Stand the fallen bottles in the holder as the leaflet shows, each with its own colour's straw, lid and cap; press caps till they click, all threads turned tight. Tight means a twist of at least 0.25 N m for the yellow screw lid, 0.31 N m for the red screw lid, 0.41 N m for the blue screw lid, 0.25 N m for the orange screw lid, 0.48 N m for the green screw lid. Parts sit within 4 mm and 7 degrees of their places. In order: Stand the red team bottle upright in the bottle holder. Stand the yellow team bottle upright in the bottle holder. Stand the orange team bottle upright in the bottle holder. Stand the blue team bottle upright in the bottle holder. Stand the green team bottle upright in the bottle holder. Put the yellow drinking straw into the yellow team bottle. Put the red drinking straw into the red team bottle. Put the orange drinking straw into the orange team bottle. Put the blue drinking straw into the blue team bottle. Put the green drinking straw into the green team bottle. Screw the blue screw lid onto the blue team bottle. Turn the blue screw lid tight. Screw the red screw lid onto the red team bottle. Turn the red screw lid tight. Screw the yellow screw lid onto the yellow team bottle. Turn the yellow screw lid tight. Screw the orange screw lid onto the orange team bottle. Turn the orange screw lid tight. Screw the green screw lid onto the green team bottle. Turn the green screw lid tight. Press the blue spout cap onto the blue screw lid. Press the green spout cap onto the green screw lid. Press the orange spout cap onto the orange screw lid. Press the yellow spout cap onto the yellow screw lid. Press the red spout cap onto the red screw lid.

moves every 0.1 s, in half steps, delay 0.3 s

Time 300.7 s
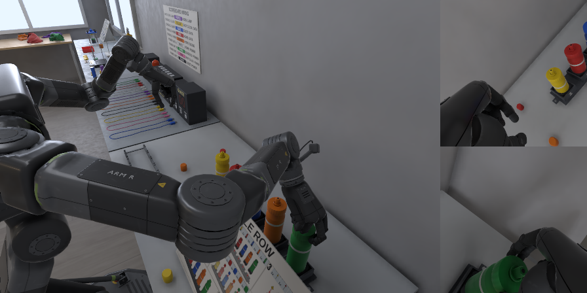C534 R554634352501600500542500409048t514514625i525575626m506577625r490543556l478542550e496571310 L452596464500600500402500478008t515470625i515437626m506457575r490460566l478461559e374597487

R493498502499566502500t506539488
R494498501500546500500e497494556
R497498500500540500500
R497496500500538500500
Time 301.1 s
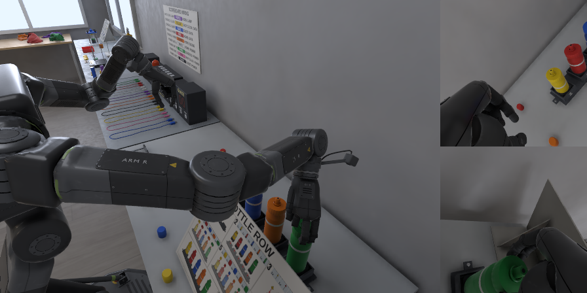C534 R554634352500600500474500403048t515514625i525575626m506577625r490543556l478542550e498575330 L452596464500600500402500478008t515470625i515437626m506457575r490460566l478461559e374597487

R497496500500536500500
R496496499501524498500
R494496501
hold
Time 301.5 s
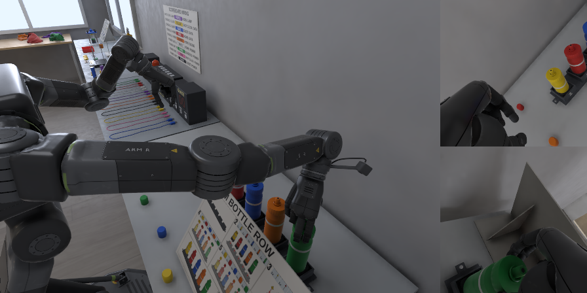C534 R554634353500600500449500414048t516513624i525575626m506576625r490543556l478542550e497574342 L452595464500600500402500478008t515470625i515437626m506457575r490460566l478461559e374597487

R497496498500500500500
hold
hold
hold
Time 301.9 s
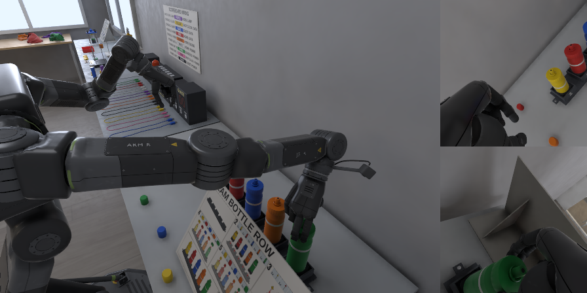C534 R554634353500600500443500418048t516513624i525575626m506576625r490543556l478542550e496573348 L452595464500600500402500478008t515470625i515437626m506457575r490460566l478461559e374597487

R496496499t503540489
Rt501521497i498489498m500490498
R496496499500498500500t501500500i500500501m500499500
Rt500499500i500501500m500501500
R494498501500496500500t500499500i500501500m500502500
R494498501501494498500t500499500i500502500m500502500
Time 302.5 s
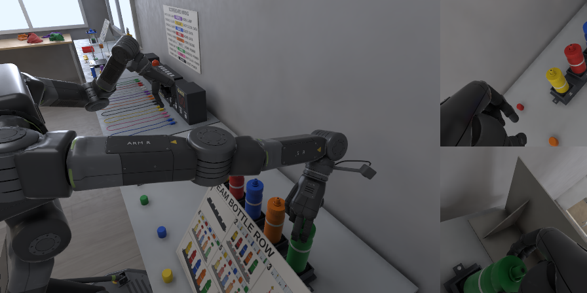C534 R554634353500600500443500418048t516513625i524575626m506576625r490543556l478542550e495573350 L452596464500600500402500478008t515470625i515437626m506457575r490460566l478461559e374597487

R496498499501490498500t500498500i500502500m500502500
R497498498500478500500t499495499i500509499m500507499r500498504l500499503
R497498498500460500500t499497500i500507500m500506500
R496496499500436500500t499500500i499504500m500503500r500498507l501498506
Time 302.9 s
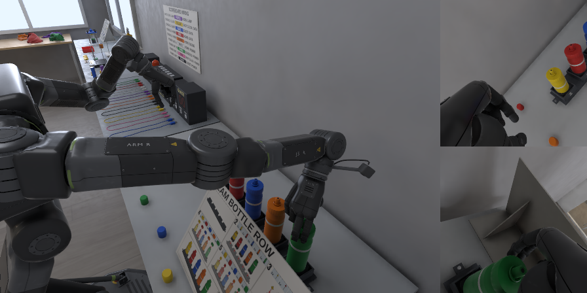C534 R554634353500600500445500417053t517510625i524578626m506579626r490543556l478542550e496574347 L452596464500600500402500478008t515470625i515437626m506457575r490460566l478461559e374597487

R496496499500418500500i499500500l501499503e508488409
R497496500500404500500t499502500r500500504
R497498500502394501500r500500502l500500502
R496498502502386501500r500500502
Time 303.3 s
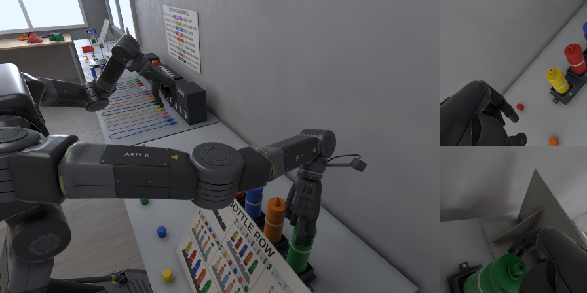C534 R554634353500600500468500405064t516507624i524585626m506585625r490541560l478540554e497574334 L452596464500600500402500478008t515470625i515437626m506457575r490460566l478461559e374597487

R496498502500384500500r500500502e485480402
R496496502500386500500l500500502
R497496500500386500500
R497496500502386501500
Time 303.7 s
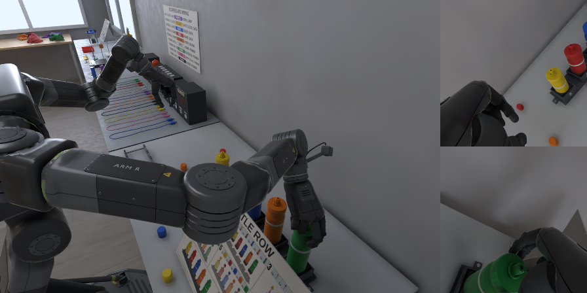C534 R554634352500600500537500407061t515509624i524585626m506585625r490541565l478540557e497571315 L452596464500600500402500478008t515470625i515437626m506457575r490460566l478461559e374597487

R496498499502384501500l501499501
R497496500503388500500e462484425
R497496500501398498500
R499494502503406500500
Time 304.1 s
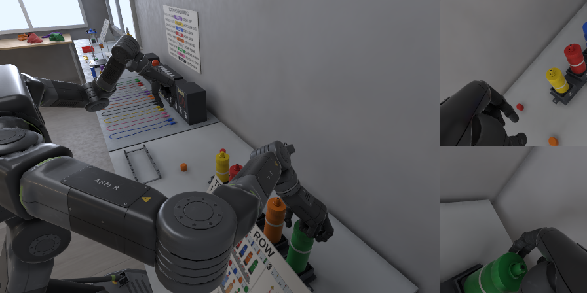C534 R554634352499600499592500461061t515509624i523585626m506585625r490541566l478540559e491568296 L452595464500600500402500478008t515470625i515437626m506457575r490460566l478461559e374597487

R499496502503414500500
R502494501503424500500
R500496500503430500500
R500496500500430500500
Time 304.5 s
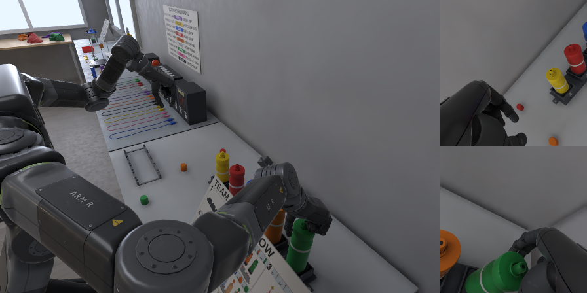C534 R553634352499600499595501531061t515509624i523585626m506585625r490541566l479539560e485565284 L452595464500600500402500478008t515470625i515437626m506457575r490460566l478461559e374597487

R498496499500430500500
R499496502501428498500
R499496502501424498500
R499496502501412498500e529532553
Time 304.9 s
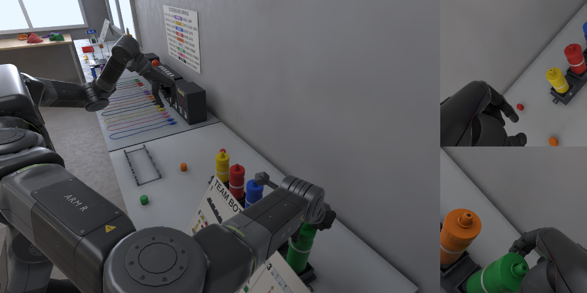C534 R554634352499600499569501573061t515509624i523585626m506585625r490541566l479539560e484566282 L452596464500600500402500478008t515470625i515437626m506457575r490460566l478461559e374597487

R496496502500400500500
R496500502500398500500
R498498503500402500500
R496496502500422500500
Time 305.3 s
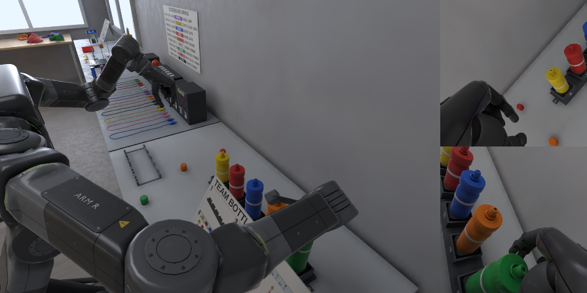C534 R554634352500600499523501597061t515509624i523585626m506585625r490541566l479539560e487569288 L452595464500600500402500478008t515470625i515437626m506457575r490460566l478461559e374597487

R494494501500456500500
hold
hold
hold
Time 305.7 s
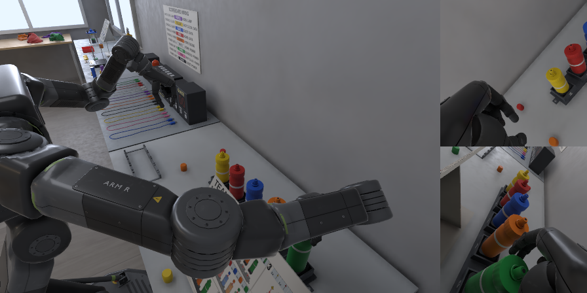C534 R554634353500600501461499592061t515509624i523585626m506584625r490541566l479539560e495574309 L452596464500600500402500478008t515470625i515437626m506457575r490460566l478461559e374597487

hold
hold
R499496502
R499496502
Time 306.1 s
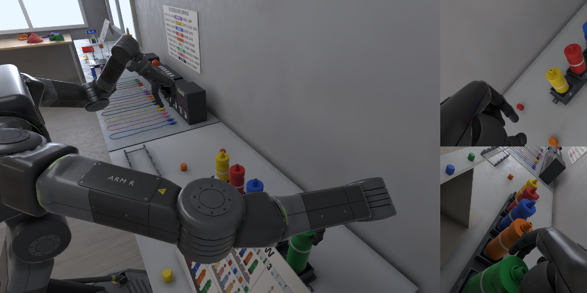C534 R554634352500600501455499589061t515509624i523585626m506584625r490541566l479539560e496574311 L452595464500600500402500478008t515470625i515437626m506457575r490460566l478461559e374597487

hold
hold
R497498500498502499500t500502500i500499500m500498500
R497498500498504499500t500505500i500496500m500495500
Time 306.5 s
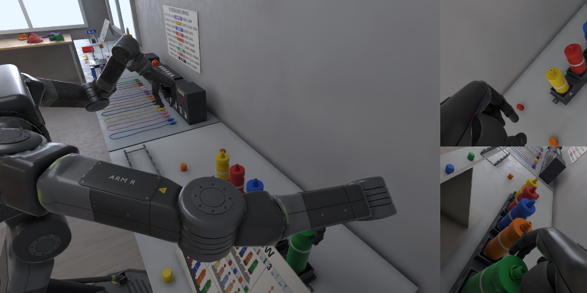C534 R554634353500600500455500589061t515509624i523585626m506584625r490541566l479539560e496574312 L452596464500600500402500478008t515470625i515437626m506457575r490460566l478461559e374597487

R497498500500506500500i500496500m500495500
R497496500500510500500t500505500i500495500m500495500
R497496500500522500500t500499500i500495500m500495500
R497498500500538500500i500495500m500500499
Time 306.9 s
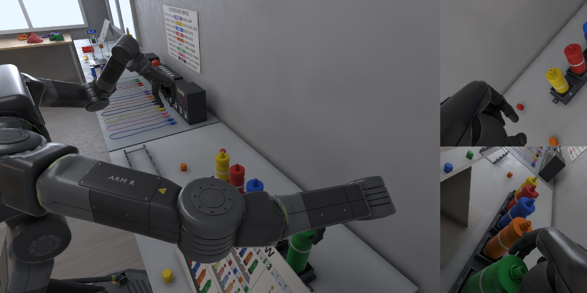C534 R554634353500600500456500590055t515512624i523582626m506581625r490541566l479539560e496574312 L452596464500600500402500478008t515470625i515437626m506457575r490460566l478461559e374597487

R497498498500566500500t500501500i500499500m500499500
R497498498501588498500t501518498i500495499m500493498r500500498l500501498
R496496499501598498500t503532494i499488498m500486497r500500497l500500497e458472401
R496496502501596498500t504540489i498482496m499480494
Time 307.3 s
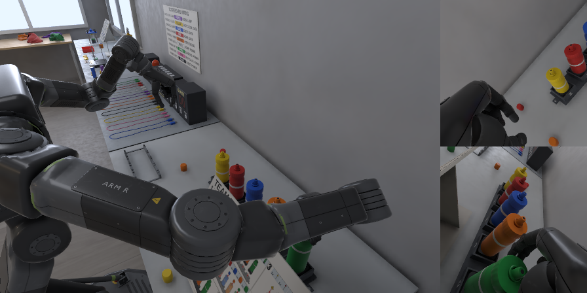C534 R554634353500600499474501597053t514510624i524578626m506579625r490541566l479539560e494574305 L452596464500600500402500478008t515470625i515437626m506457575r490460566l478461559e374597487

R496496502501588498500t504537489r500500497l501500497
R498496503501580498500t505539488i498480495m499477493r500500497
R497496500501574498500r500500497l501501498
R497496500501572498500r500500497l500500498
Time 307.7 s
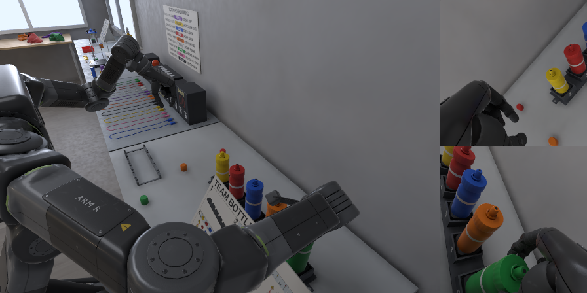C534 R554634352500600499537501593048t514515624i524577625m506579625r490540563l479539557e487570287 L452595464500600500402500478008t515470625i515437626m506457575r490460566l478461559e374597487

R497496500500572500500
R497496500500574500500m500478493r500501497l500500498
R499496502501580498500
R499496502501590498500
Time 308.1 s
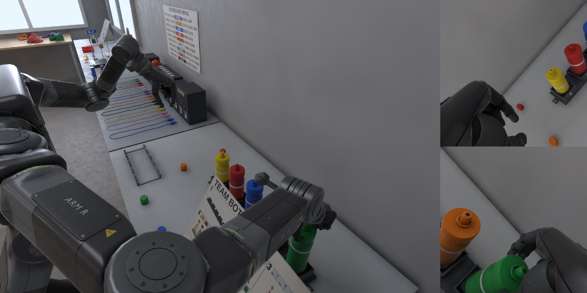C534 R554634352500600499577500564048t515515624i524576625m506578625r491540560l479539554e483567282 L452596464500600500402500478008t515470625i515437626m506457575r490460566l478461559e374597487

R499496502501600498500i497481496r499501499l500501499
R498496499500606500500
R497496500498608499500
R497496500498610499500r500501499l500501499
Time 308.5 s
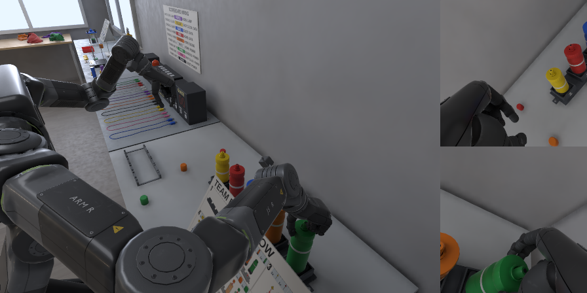C534 R554634353500600500599500513048t515515624i524576625m506578625r491541557l479540552e485568284 L452596464500600500402500478008t515470625i515437626m506457575r490460566l478461559e374597487

R497496500498610499500e536516597
R497498500499610502500
R497496500499610502500
R496498499499610502500
